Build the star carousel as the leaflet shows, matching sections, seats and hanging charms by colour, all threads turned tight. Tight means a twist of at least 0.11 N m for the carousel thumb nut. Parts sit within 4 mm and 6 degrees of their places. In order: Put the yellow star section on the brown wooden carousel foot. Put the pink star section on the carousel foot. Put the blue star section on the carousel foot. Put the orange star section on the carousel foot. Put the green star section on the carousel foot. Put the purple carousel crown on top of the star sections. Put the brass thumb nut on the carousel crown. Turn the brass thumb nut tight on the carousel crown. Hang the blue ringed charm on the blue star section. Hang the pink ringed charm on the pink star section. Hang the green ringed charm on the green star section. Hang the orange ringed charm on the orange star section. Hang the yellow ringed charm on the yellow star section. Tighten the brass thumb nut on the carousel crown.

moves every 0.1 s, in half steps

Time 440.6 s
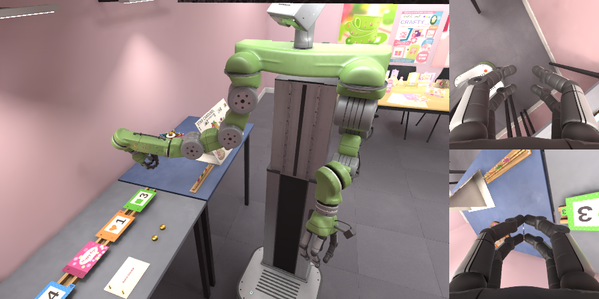C532 R403690534528583548446555436000t518494646i518507646m482506647r482492647e462646500 L562676379487594470420472447024t519520647i518480646m482480646r482520646e606652457

B493492493
B493492492
B494491492
B494492493
B495493494
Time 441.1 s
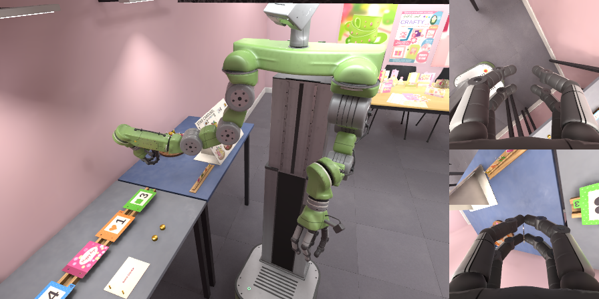C532 R402690543529583547445555437000t518494646i518507646m482506647r482492647e460646507 L556676385486594470419472449024t519520647i518480646m482480646r482520646e603652461

Ri500497499 B495494495
B496495496
B497496497
B498498498
hold
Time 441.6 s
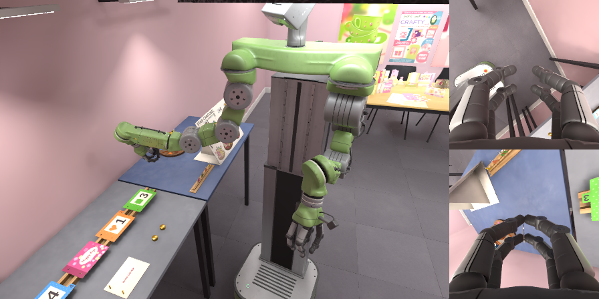C532 R401690549530583547444555438000t518494646i518507646m482506647r482492647e459646512 L554676388485594470418472450024t519520647i518480646m482480646r482520646e601652463

B499499499
B499498498
Ri500496499 B498497497
B497496496
B496495495
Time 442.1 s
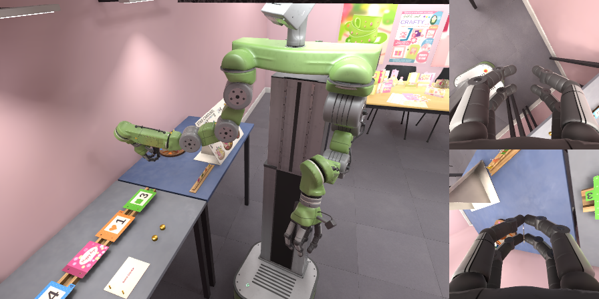C532 R401690551530583547443555439000t518494646i518507646m482506647r482492647e459646514 L552676389485594471418472451024t519520647i518480646m482480646r482520646e601652464

Ri500496498 B495493494
B494493494
B493492494
B493492493
Ri500497499 B493491492
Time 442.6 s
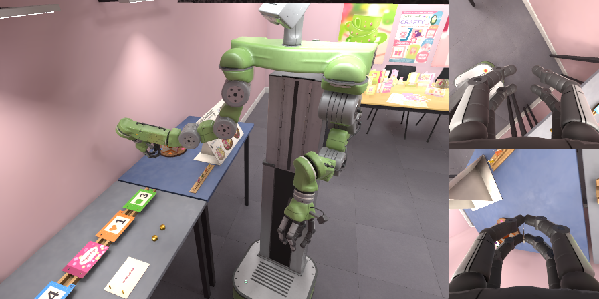C532 R401690559531583546442555440000t518494646i518507646m482506647r482492647e457646521 L548676394485594471417472453024t519520647i518480646m482480646r482520646e598652468

B494492492
B494492493
B494493493
B494493494
B495494495
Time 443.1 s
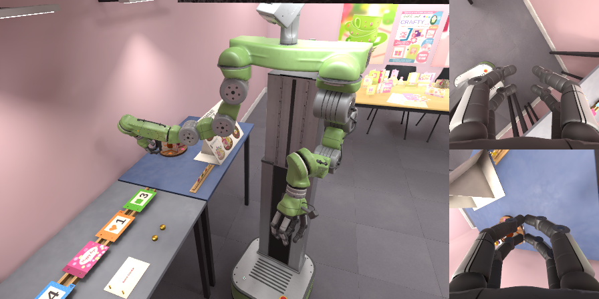C532 R401690568532583545440555441000t518494646i518507646m482506647r482492647e456646528 L544676399484594471415472455024t519520647i518480646m482480646r482520646e596652472

Ri500497498 B496495496
B497496496
hold
hold
Ri500496499 B499499500
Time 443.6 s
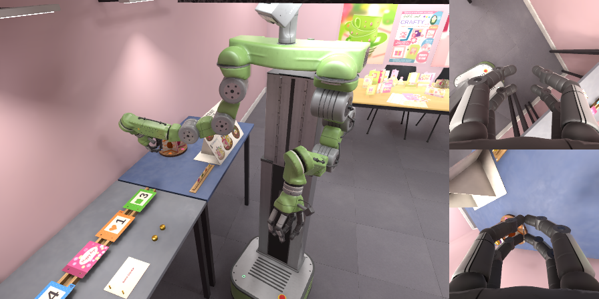C532 R400690572533583544440555442000t518494646i518508646m482506647r482492647e456646531 L542676402484594471415472456024t519520647i518480646m482480646r482520646e594652473

B499498498
B498497497
B497496496
B495494495
B494493494
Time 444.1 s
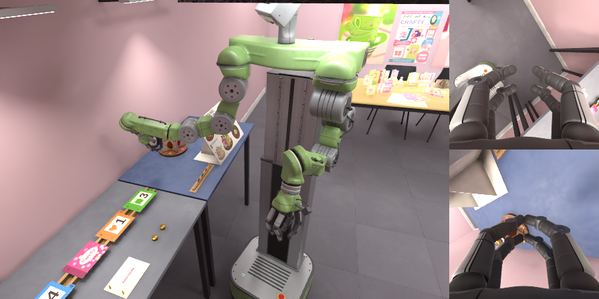C532 R401690575533583544439555443000t518494646i518507646m482506647r482492647e455646535 L540676403483594472414472457024t519520647i518480646m482480646r482520646e593652475

B494493494
B494492493
B494492493
B493492492
B493492493
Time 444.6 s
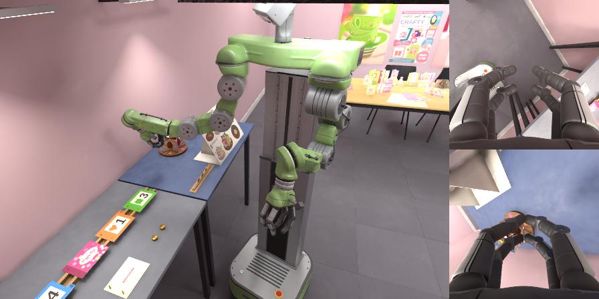C532 R401690584534583543438555444000t518494646i518507646m482506647r482492647e454646542 L536676409483594472413472459024t519520647i518480646m482480646r482520646e591652479

B493492493
B494492494
B495493494
B496494494
B496495495
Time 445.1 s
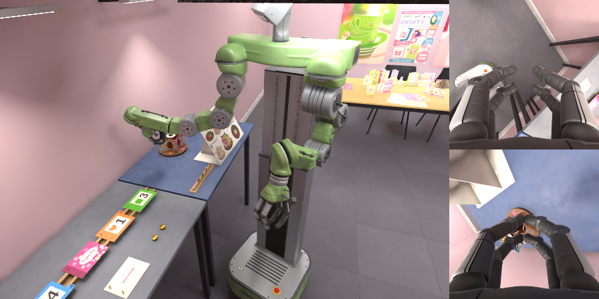C532 R401690593535583543436555446000t518494646i518507646m482506647r482492647e454646549 L532676414482594472412472461024t519520647i518480646m482480646r482520646e589652483

B497497497
B498498499
hold
B499499499
B499498498
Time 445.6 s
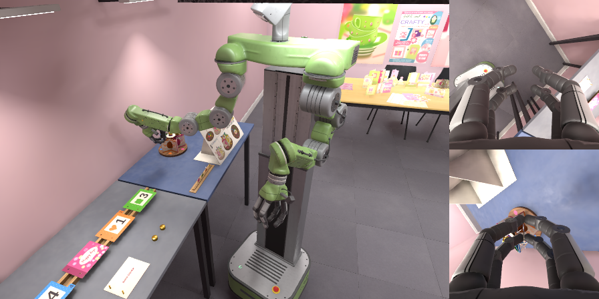C532 R401690595536583542436555446000t518494646i518507646m482506647r482492647e454646551 L531676416482594473412472461024t519520647i518480646m482480646r482520646e588652484

B498497497
B496495496
B495494495
B494493494
B494493493
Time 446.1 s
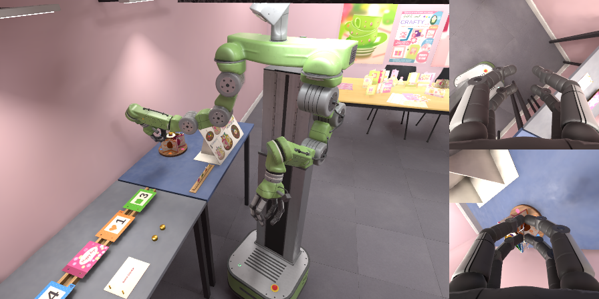C532 R401690601536583542435555447000t518494646i518507646m482506647r482492647e453646556 L528676419481594473412472463024t519520647i518480646m482480646r482520646e587652487

B494492493
B494492493
B493492493
B493492492
B494492492
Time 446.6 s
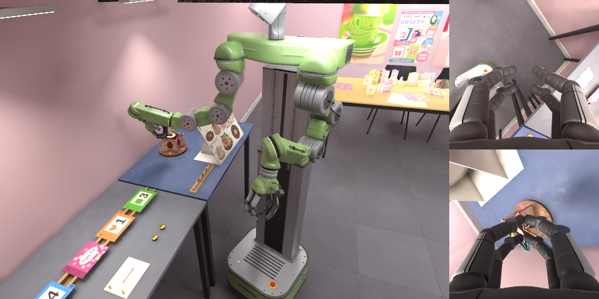C532 R402690610537583541434555449000t518494646i518507646m482506647r482492647e453646564 L525676425481594474411472465024t519520647i518480646m482480646r482520646e585652491

B495492493
B495493494
B495494495
B496496496
B497497498
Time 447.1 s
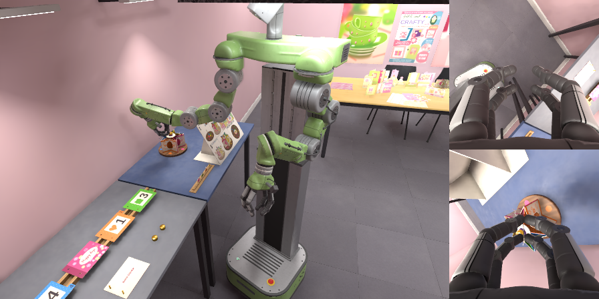C532 R403690617538583540433555450000t518494646i518507646m482506647r482492647e453646570 L521676430480594474410472467024t519520647i518480646m482480646r482520646e583652495

Rt500502499
B499499499
hold
B499498498
B497496497
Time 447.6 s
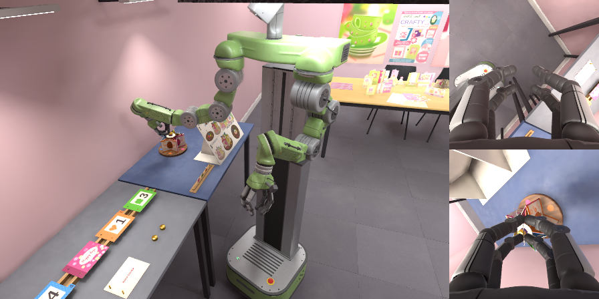C532 R403690618538583540433555451000t518494646i518507646m482506647r482492647e453646571 L521676431480594474410472467024t519520647i518480646m482480646r482520646e583652495

B496494495
B495494494
B495493494
B494492494
B493492493
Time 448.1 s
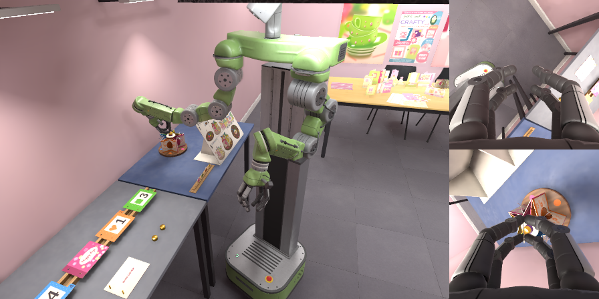C532 R404690626539583539432555452000t518494646i518507646m482506647r482492647e452646578 L518676436479594474409472469024t519520647i518480646m482480646r482520646e581652499

B493492492
B493492492
B494492493
B494492493
B494493494
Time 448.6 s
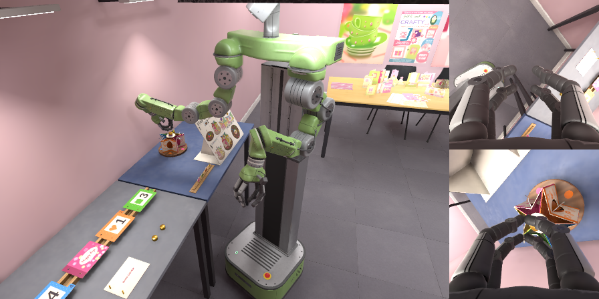C532 R406690635540583538430555454000t518494646i518507646m482506647r482492647e453646585 L515676442479594475408472472024t519520647i518480646m482480646r482520646e579652504

B495494494
B496495496
B497496496
B498497498
hold
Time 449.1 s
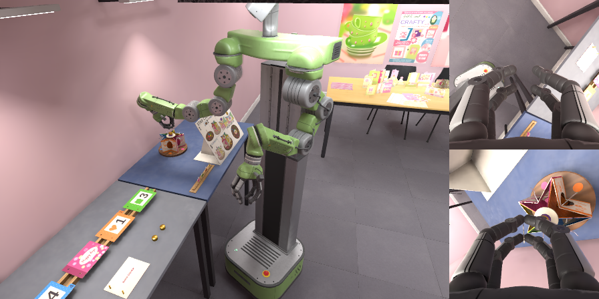C532 R407690641541583537430555455000t518494646i518507646m482506647r482492647e453646590 L513676446478594475408472473024t519520647i518480646m482480646r482520646e578652506

B499498499
B497497497
B497496496
hold
hold
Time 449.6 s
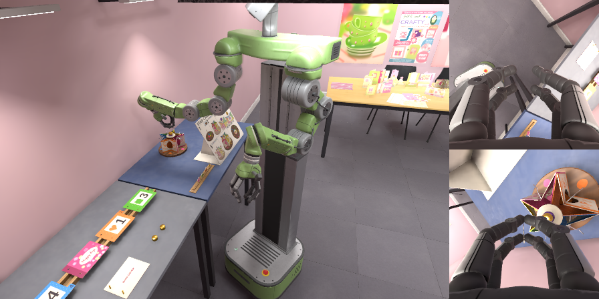C532 R407690643541583537429555455000t518494646i518507646m482506647r482492647e453646593 L511676448478594475408472474024t519520647i518480646m482480646r482520646e577652508

hold
R504496494500500500500
hold
hold
hold
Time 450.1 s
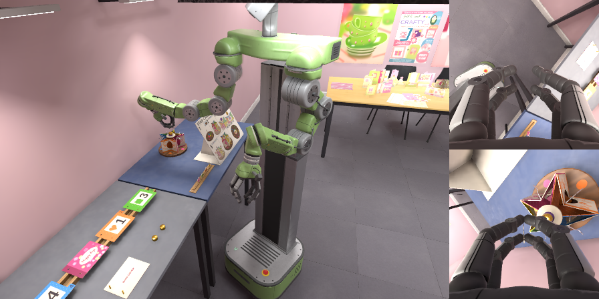C532 R407690643541583537429555455000t518494646i518507646m482506647r482492647e453646592 L511676447478594476408472474024t519520647i518480646m482480646r482520646e577652508

hold
R460492487491510524500
R419488472483522544500e478488515
R403504478477528551500
R416534494475530545500
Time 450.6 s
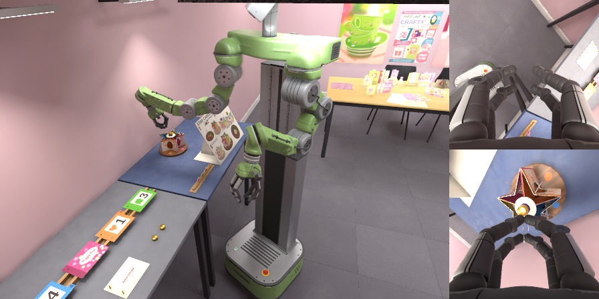C532 R394690639525594524414533461000t518494646i518507646m482506647r482492647e449645595 L511676448478594475408472474024t519520647i518480646m482480646r482520646e577652508

R436548510475526535500
R458550513479520525500
R472550513480516518500
R478546511482516516500
R486528506488510512500
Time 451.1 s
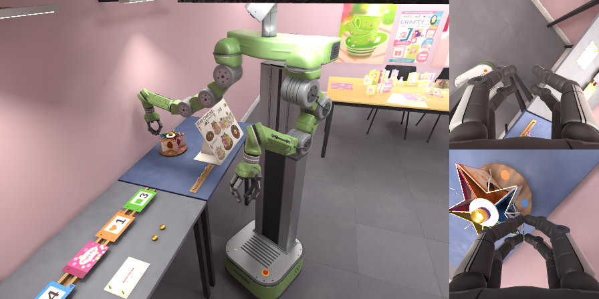C532 R381703641508600503404508474000t518494646i518507646m482506647r482492647e445645603 L511676448478594475408472474024t519520647i518480646m482480646r482520646e577652508

hold
R502500500
hold
hold
hold
R504498502
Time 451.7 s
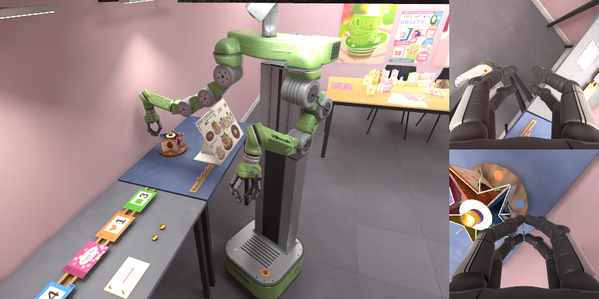C532 R380705641505600501403505476000t518494646i518507646m482506647r482492647e445645604 L511676448478594475408472474024t519520647i518480646m482480646r482520646e577652508

R506498502
hold
hold
hold
R506508490
R507516480
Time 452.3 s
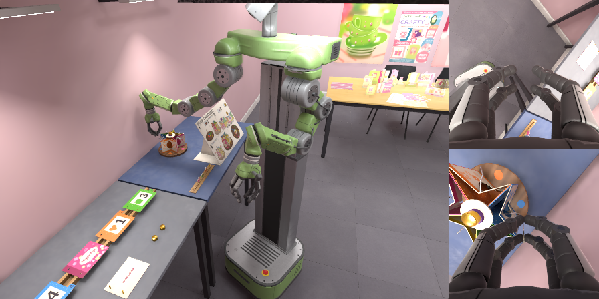C532 R381705641505600501403505476000t518494646i518507646m482506647r482492647e446645604 L511676448478594475408472474024t519520647i518480646m482480646r482520646e577652508

R509520476
R510514482
R512514490
R514510498
R516508504
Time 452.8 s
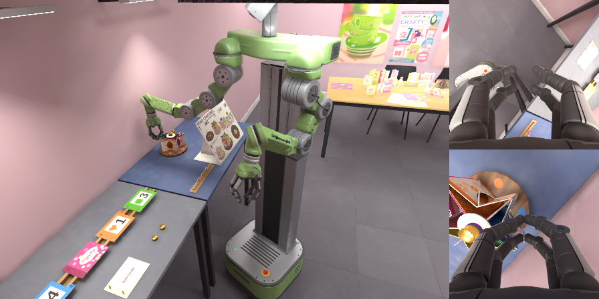C532 R383710637505600501403505476000t518494646i518507646m482506647r482492647e448649601 L511676448478594475408472474024t519520647i518480646m482480646r482520646e577652508

R516504504
R510502502
R506500500
hold
hold
Ri500497499m500496498r500504498
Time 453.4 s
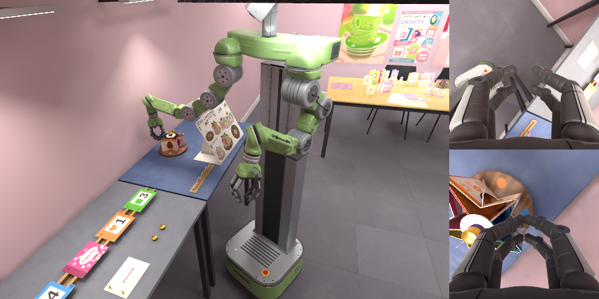C532 R384711638505600501403505476000t518494646i518507646m482506647r482492646e450651601 L511676448478594475408472474024t519520647i518480646m482480646r482520646e577652508

R502498500t500499500i500500499m500499499r500501499
Rt500496500i500503500m500503500r500498500
Rt500495500m500504500r500497500
Ri500503501m500504500
Rr500497501
Rm500501500r500497501
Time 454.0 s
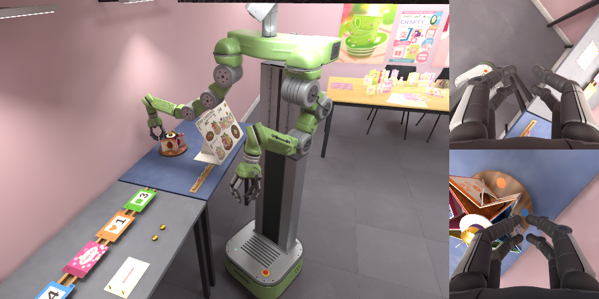C532 R384711638505600501403505476005t518489646i518510647m482511647r482491646e450651601 L511676448478594475408472474024t519520647i518480646m482480646r482520646e577652508

R502498500r500497501
R502496500r500497501
hold
R500494500
R500490498
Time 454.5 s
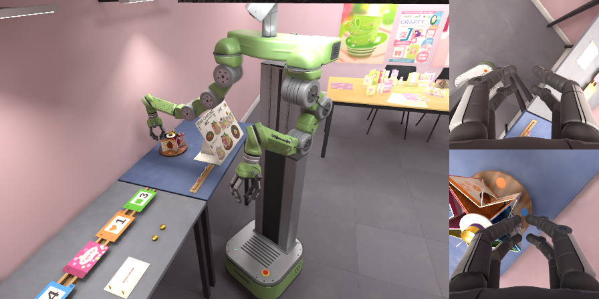C532 R384710638505600501403505476006t518489646i518511647m482511647r482488647e449650601 L511676448478594475408472474024t519520647i518480646m482480646r482520646e577652508

R498484498
R496478498r500501500
R492472496500484502500
R490472494502456504500
R488476494502434506500
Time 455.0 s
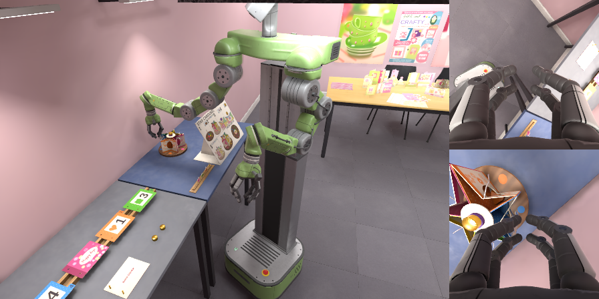C532 R381705637503600503410504457006t518489646i518511647m482511647r482489647e448649601 L511676448478594475408472474024t519520647i518480646m482480646r482520646e577652508

R488480494502426506500
R486484494502424504500
R486490494502426502500
R486498494502426500500
R488502496500426496500
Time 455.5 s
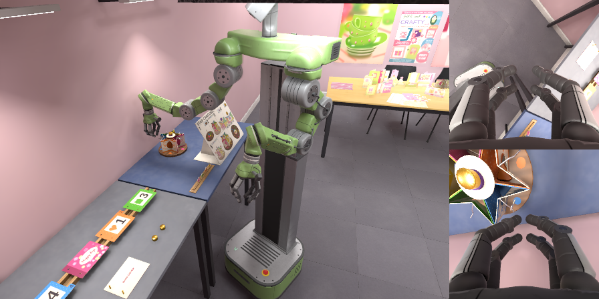C532 R377703635498600504456503410006t518489646i518511647m482511647r482489647e448648600 L511676448478594475408472474024t519520647i518480646m482480646r482520646e577652508

R492508498500424494500
R494512500498424492500
R498518500496430492500
R500522502496436492500
R504534502496452494500
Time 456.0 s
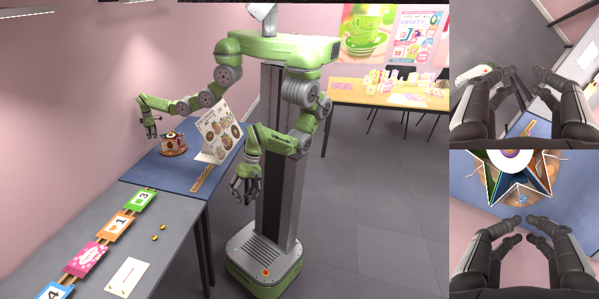C532 R376708635504600502516501401006t518489646i518511647m482511647r482489647e443643601 L511676448478594475408472474024t519520647i518480646m482480646r482520646e577652508

R504542500498472496500
R506546500
R506542500500498500500
R506528500500500502500
R504512500
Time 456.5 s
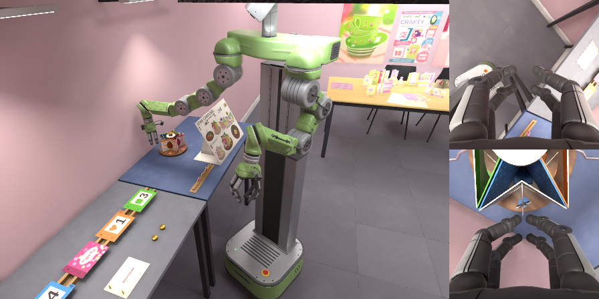C532 R376718635505600501524500403006t518489646i518511647m482511647r482489647e442642602 L511676448478594475408472474024t519520647i518480646m482480646r482520646e577652508

hold
hold
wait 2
R512498504t500502500i500497500m500497500r500504500
R520498505t500504500i500495500m500495500r500506500
R522498505t500504500i500495500m500495500
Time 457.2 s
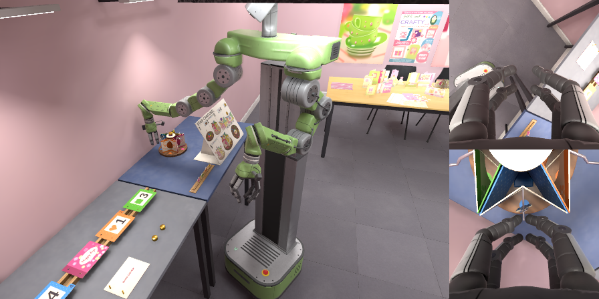C532 R378718636505600501524500403002t518491646i518509647m482509647r482491647e444644602 L511676448478594475408472474024t519520647i518480646m482480646r482520646e577652508

R518496504t500504501i500495500m500495500r500505500
R516496502t500501500i500497499m500497499r500504499
R514498502t500505498i500492496m500491496r500510496
Rt500507497i500489495m500489495r500511495
Rt500505498i500493497m500493497r500507496
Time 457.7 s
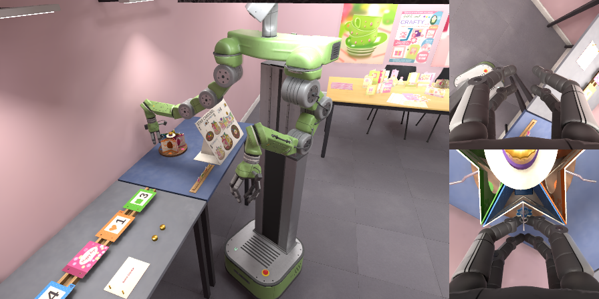C532 R381718637505600501524500403000t518493647i518505646m482506647r482494647e446647602 L511676448478594475408472474024t519520647i518480646m482480646r482520646e577652508

R500498498t500507497i500490496m500489496r500510495
R498498498
R494498498
R492498496
R486498494
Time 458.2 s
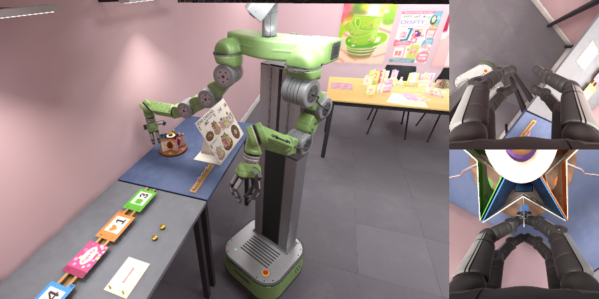C532 R379718636505600501524500403000t518494647i518505647m482506647r482494647e445645602 L511676448478594475408472474024t519520647i518480646m482480646r482520646e577652508

R482498494
R486496496
hold
hold
hold
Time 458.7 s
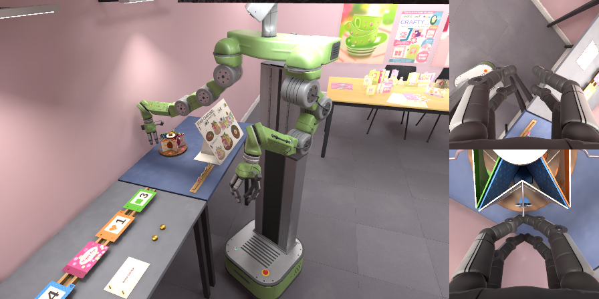C532 R376718636505600501524500403000t518494647i518505647m482506647r482494647e442642602 L511676448478594475408472474024t519520647i518480646m482480646r482520646e577652508

Rt500504498i500494497m500493497r500507497
R502492498502500502500t500503498m500494497r500506497
R494454486510502510500t500500499i500498499m500498498r500502498
R487414476518504520500t500495500i500505500m500505499r500496499
R495396478521506521500t500492500i500510500m500509500r500491500
